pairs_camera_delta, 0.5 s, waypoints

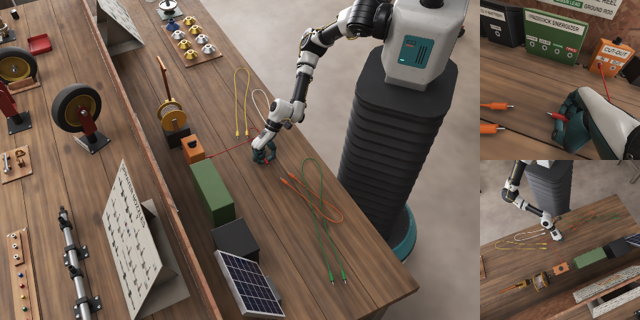R 104 12 1682, 20 87 46, -93 31 -19, 2, tips 18 34 107, 18 58 108, 6 44 74, -10 40 66, -21 39 60. Base. Camera 1313, -5 -63 -78

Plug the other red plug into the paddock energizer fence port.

position x=+0 y=+0 z=+2 rotation rx=+0.1 ry=+0.0 rz=+0.1 grip=-2 thumb thumb_x=+0 thumb_y=+4 thumb_z=-2 index index_x=+1 index_y=-4 index_z=-2 middle middle_x=+0 middle_y=+0 middle_z=-6 ring ring_x=+0 ring_y=+0 ring_z=-6 little little_x=+1 little_y=+1 little_z=-5 | base forward=+0 left=+0 turn_left=+0.0
